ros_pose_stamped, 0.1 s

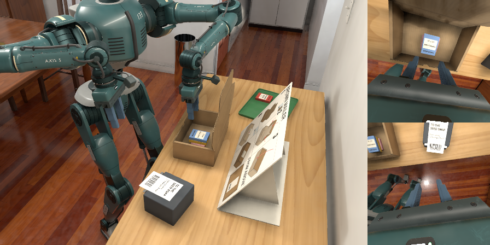R 386 -269 256, 15 8 -98, 50 -86 1, 39. L 409 49 139, 7 3 -100, 41 -91 1, 50. Base. Camera 1077 -733 831, -55 60 -59, 73 68 1
right_pose: {position: {x: 0.3865, y: -0.2692, z: 0.2563}, orientation: {x: -0.962, y: -0.260, z: -0.085, w: 0.019}}
right_gripper: {position: 0.0390}
left_pose: {position: {x: 0.4089, y: 0.0493, z: 0.1385}, orientation: {x: -0.977, y: -0.209, z: -0.039, w: 0.005}}
left_gripper: {position: 0.0501}
base: {forward: 0.0000, left: 0.0000, turn_left: 0.000}

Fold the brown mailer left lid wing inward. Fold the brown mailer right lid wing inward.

right_pose: {position: {x: 0.3865, y: -0.2694, z: 0.2561}, orientation: {x: -0.962, y: -0.260, z: -0.085, w: 0.019}}
left_pose: {position: {x: 0.4088, y: 0.0492, z: 0.1388}, orientation: {x: -0.977, y: -0.209, z: -0.039, w: 0.005}}
base: {forward: -0.0013, left: -0.0036, turn_left: 0.012}
